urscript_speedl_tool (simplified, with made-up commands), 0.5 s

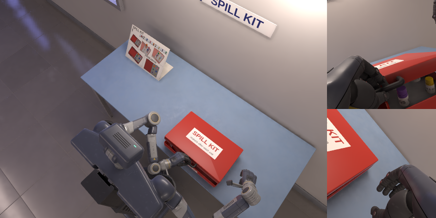R 394 1332 221, 0 100 0, 39 1 92, 31, tips 15 24 124, 21 69 126, 4 70 125, -13 70 122, -27 72 110. L 101 1415 341, 66 75 0, -60 52 -61, 0, tips 14 -37 125, 22 -53 125, 5 -45 123, -12 -48 122, -22 -54 110. Base. Camera 2393, -4 89 46, 100 4 0

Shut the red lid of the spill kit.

right: speedl(in_tool([0.000, 0.000, 0.000, 0.00, 0.00, 0.00]), a=5)
right: rq_move(174)
right: set_thumb([0.000, 0.000, 0.000])
right: set_index([0.000, 0.000, 0.000])
right: set_middle([0.000, 0.000, 0.000])
right: set_ring([0.000, 0.000, 0.000])
right: set_little([0.000, 0.000, 0.000])
left: speedl(in_tool([-0.030, 0.050, 0.051, 0.00, 0.00, 0.00]), a=5)
left: rq_move(254)
left: set_thumb([0.003, -0.001, 0.000])
left: set_index([0.000, 0.000, 0.000])
left: set_middle([0.000, 0.000, 0.000])
left: set_ring([0.000, 0.000, 0.000])
left: set_little([-0.009, -0.004, 0.000])
set_base([0.000, 0.000, 0.000])
